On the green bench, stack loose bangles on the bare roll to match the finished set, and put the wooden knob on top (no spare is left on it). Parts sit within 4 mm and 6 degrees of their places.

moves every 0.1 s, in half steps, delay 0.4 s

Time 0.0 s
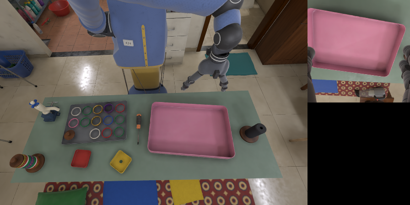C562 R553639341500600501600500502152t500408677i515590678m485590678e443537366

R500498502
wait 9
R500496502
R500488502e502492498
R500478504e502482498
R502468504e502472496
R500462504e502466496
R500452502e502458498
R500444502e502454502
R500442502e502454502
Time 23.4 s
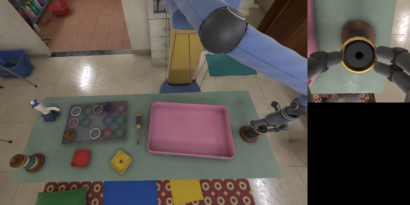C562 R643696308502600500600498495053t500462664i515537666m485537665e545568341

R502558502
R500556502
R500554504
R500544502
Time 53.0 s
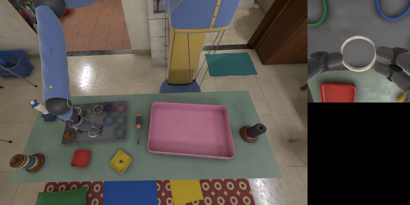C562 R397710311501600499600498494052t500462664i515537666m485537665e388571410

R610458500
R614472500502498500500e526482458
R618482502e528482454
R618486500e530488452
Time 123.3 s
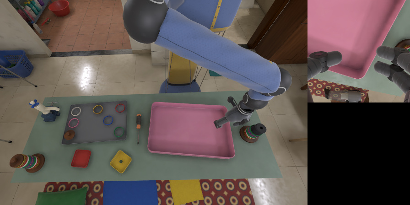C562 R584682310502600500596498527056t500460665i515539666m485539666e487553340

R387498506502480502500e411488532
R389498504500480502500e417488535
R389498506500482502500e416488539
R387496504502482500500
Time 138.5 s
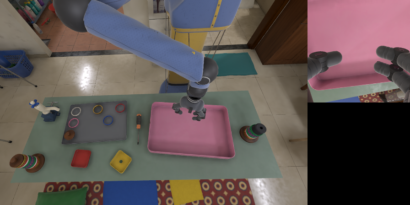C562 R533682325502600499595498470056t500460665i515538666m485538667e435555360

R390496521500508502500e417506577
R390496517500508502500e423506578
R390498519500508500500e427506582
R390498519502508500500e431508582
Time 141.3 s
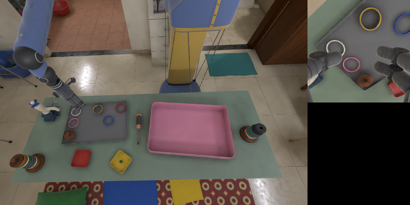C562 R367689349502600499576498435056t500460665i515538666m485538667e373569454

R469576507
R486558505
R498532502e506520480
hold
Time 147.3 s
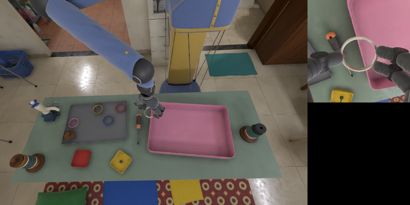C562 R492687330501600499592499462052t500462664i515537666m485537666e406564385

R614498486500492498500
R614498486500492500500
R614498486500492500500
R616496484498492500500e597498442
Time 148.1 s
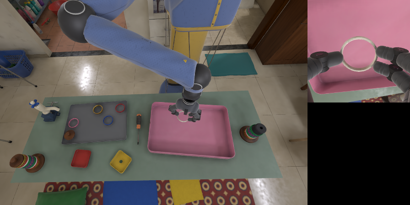C562 R541688323501600500596499473052t500462664i515537666m485537666e443565354

R614498484498492498500
R616498484498492498500e603510471
R614496486498492500500
R616498486498490500500
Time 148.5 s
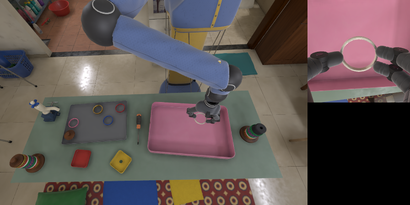C562 R565687320501600500598499479052t500462664i515537666m485537666e466561344

R616498486500492500500
R614498486500492498500e609508489
R614498486498492498500
R614496484498492500500
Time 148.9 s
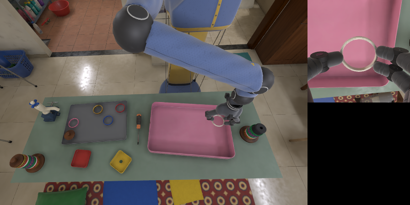C562 R589688316501600500599499486052t500462664i515537666m485537666e489563338

R616492484498492500500
R616498486498492500500e618510506
R613502488e614510510
R606504487498498498500e609512515
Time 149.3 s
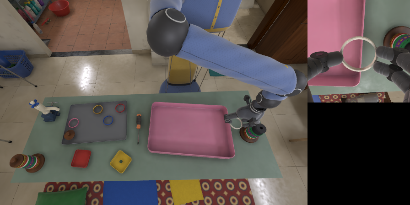C562 R613688313501600500600499491052t500462664i515537666m485537666e513564337

R579512491
R551510492
R522514500
hold
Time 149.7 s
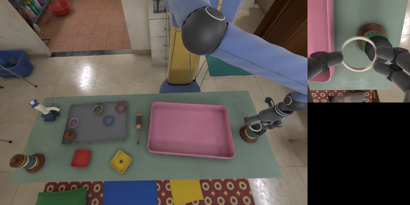C562 R636688310501600501600499495052t500462664i515537666m485537666e537566339

hold
R500496502498500500500
R502498502
R500508502t500504499i500495498
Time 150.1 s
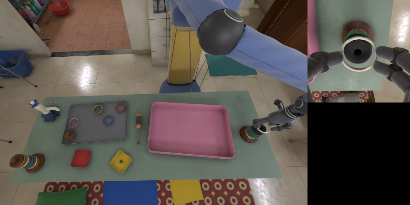C562 R643690308502600500600499495052t500462664i515537666m485537666e544568340

R496518502i500496498
R496522500t500503499m500497499
R498522502
R500524502i500497499
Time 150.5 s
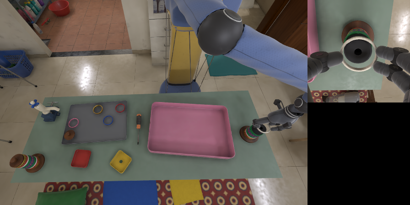C562 R643691308502600500600498495052t500462664i515537666m485537666e544568340

R502524502
R502526502m500498499
R500526502t500503499i500498499
R500514502t500501500i500499500m500499500
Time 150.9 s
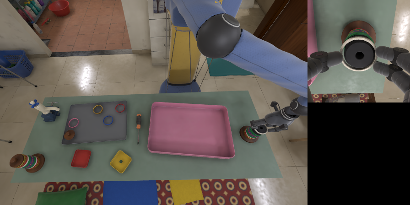C562 R643696308502600500600498495052t500462664i515537665m485537666e544572340

R500498502t500500501i500501502m500501502
Rt500499503i500502504m500502504
R500494502t500496506i500501504m500504506
Rt500496507i500503507m500503507
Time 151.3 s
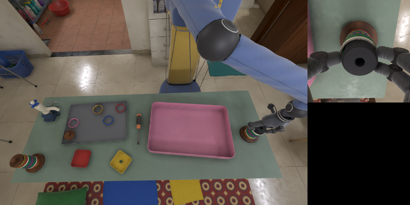C562 R643701308502600500600498495053t500462664i515537665m485537666e545575341

Rt500497506i500504506m500504505
Rt500498503i500504505m500503503
hold
R500498504i500501501
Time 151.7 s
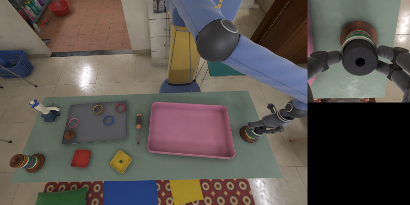C562 R642701308502600500600498495060t500458670i515540670m485541672e544575340

Rt500498500
hold
hold
R500484502
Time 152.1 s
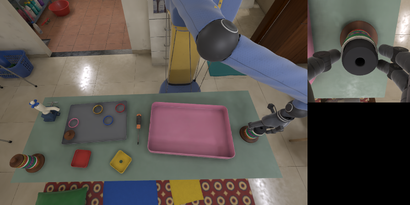C562 R643701308502600500600498495066t500456673i515544675m485544675e544575340

R500468502
R498440502e496464496
R492424505t500503496i500496494m500496494e488446495
R459426512500504500500t500505492i500495492m500495492
R420444521502508500500t500505492i500496492m500496492e425436487
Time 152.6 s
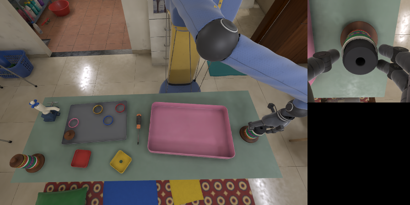C562 R642699308502600499600498495067t500454673i515544675m485544675e544574340

R393470525502512500500t500503500i500500501m500500501e403452488
R387484526502514500500t500507500i500496501m500496501e392476491
R383502532502516500500t500500499i500499499m500499499e386502494
R385494526502516500500t500501502i500496498m500496498
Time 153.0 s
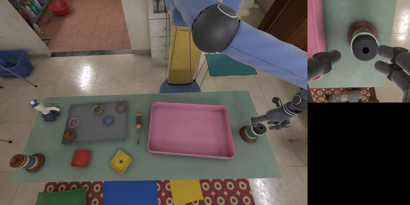C562 R634684310502600499600498492057t500459666i515539668m485539668e533560338

R387498530502514502500t500505500i500494496m500494496
R387500530502514502500t500498499i500503500m500503500
R389500529502514502500t500501497i500501500m500501500e391502511
R387500528502516500500t500495498i500504500m500505500e392500517
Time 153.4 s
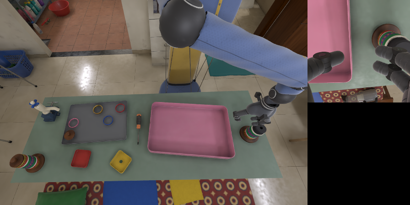C562 R610682316502600499598498482052t500462666i515537668m485537667e509556337

R387500528502516502500i500502499e392496521
R389500529502514502500e393502525
R391496527502514500500e393500531
R389498529502516500500e390502537
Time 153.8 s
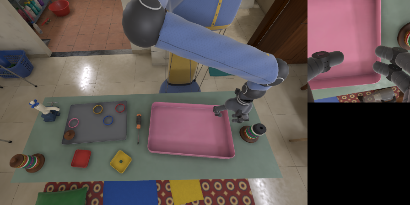C562 R586682321502600499596498471051t500463665i515537667m485537667e485556339

R389498529502516502500e394502541
R389496529500514502500e398500545
R391498529500514502500e399502549
R389496527500514500500e397498557
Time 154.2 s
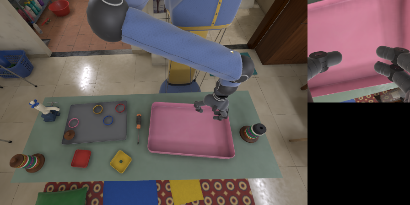C562 R565683326502600499593498462056t500460664i515538666m485539666e468555344

R389500531502514500500
R389498529502514502500
R389498527502516502500e408502568
R391498527500516502500e405500576
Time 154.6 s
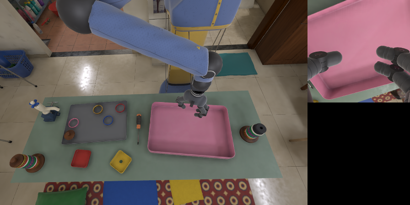C562 R541682331502600498588498452056t500460664i515538666m485539666e445555354

R391496529500514500500e406504584
R389498531502514500500e410506589
R389496529500516502500e418506589
R389498529500516502500e422510594
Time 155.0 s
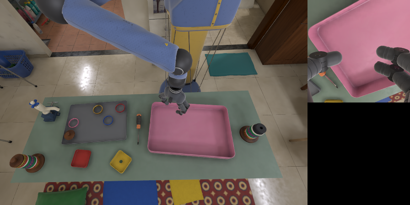C562 R517682337501600499582498443056t500460664i515538666m485539666e424555368

R391498529500514502500e423508598
R391496527500514500500
R391500527500514500500
R389506527500514502500
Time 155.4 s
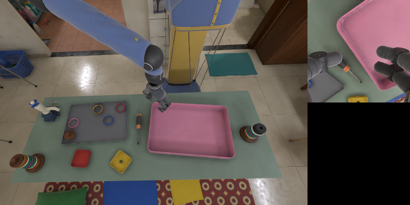C562 R490682343501600498574498433056t500460664i515538666m485539666e401556392

R391512527500516502500
R393522527502516502500
R397536527502516502500
R406550524500514502500
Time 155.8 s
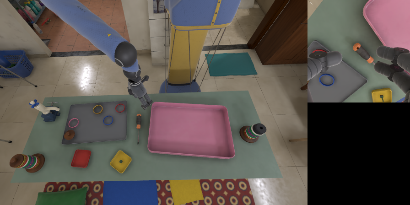C562 R466683349502600498567498426056t500460664i515538666m485539666e386559413

R416568521498514502500
R430582518498514502500
R442590515500512500500
R453590512500510500500
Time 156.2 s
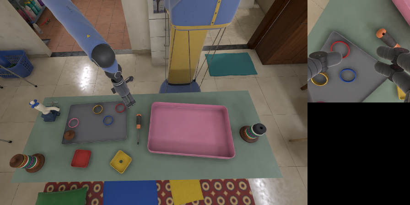C562 R444691354501600499559499419056t500460664i515538666m485539666e379564431

R471576510e502516496
R490554505e503510490
R500526502e503504492
R502508502
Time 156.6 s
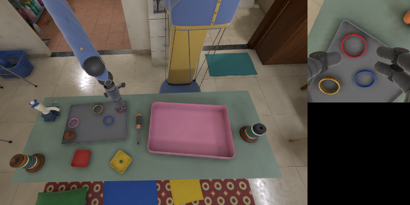C562 R430710357501600500551499414056t500460664i515538666m485539666e377570436

hold
hold
hold
hold
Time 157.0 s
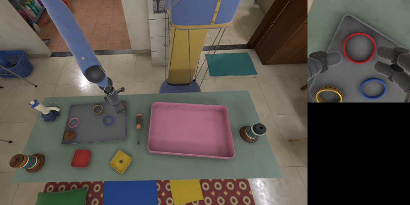C562 R429718357501600499550499414056t500460664i515538666m485539666e378571434

R504496500
hold
R504494500
hold
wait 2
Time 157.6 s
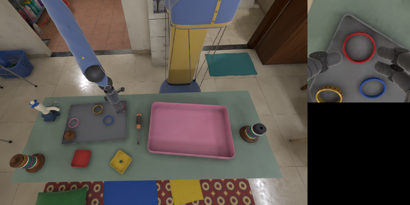C562 R429718357501600499551499414056t500460664i515538666m485539666e378571434

R504516502
R506532505
R506536505
R504530504
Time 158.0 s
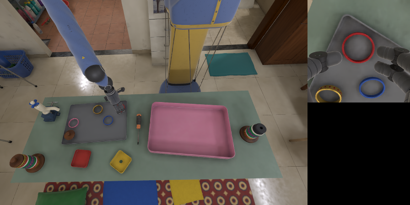C562 R429717357501600499551499414056t500460664i515538666m485539666e378571434

R502516502
hold
hold
R500500502t500501500i500499500m500498500
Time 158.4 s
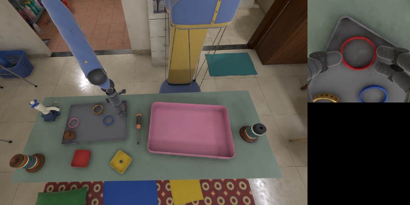C562 R430725357501600499551499414056t500460664i515538666m485539666e379574431

Rt500504499i500497499m500497499
Ri500496499m500496499
Rt500504499
hold
hold
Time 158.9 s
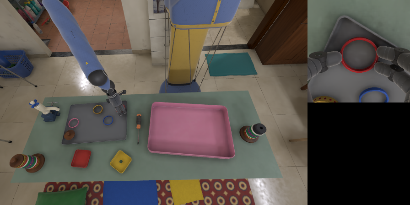C562 R430725357501600499551499414055t500461664i515538665m485538666e379574431

R502488504
R502474504
R506456503
R512440499t500503499
R531420495500498500500t500504499m500497500e495476508
R547406490500494500500i500496499m500497499
R561402487500490502500t500505498m500496499
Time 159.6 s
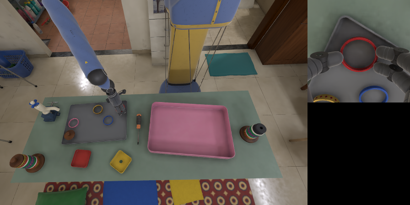C562 R430723357501600499551499414052t500462664i515537665m485537665e379573432

R569410486502488502500t500506498i500495499
R582424483502486500500e516480451
R594440480502484500500e524480434
R604454477502484500500e533486419
